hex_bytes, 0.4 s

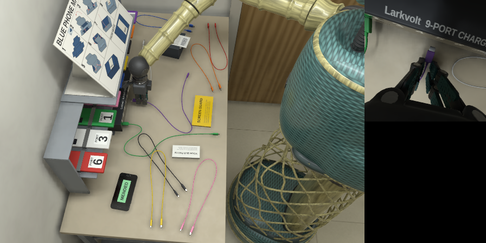R -189 1358 960, -4 100 -1, 8 1 100, 15. Base. Camera 1396, 0 85 52, 100 0 0

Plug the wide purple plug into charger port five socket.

8858227F47E47F27FFED5800800800
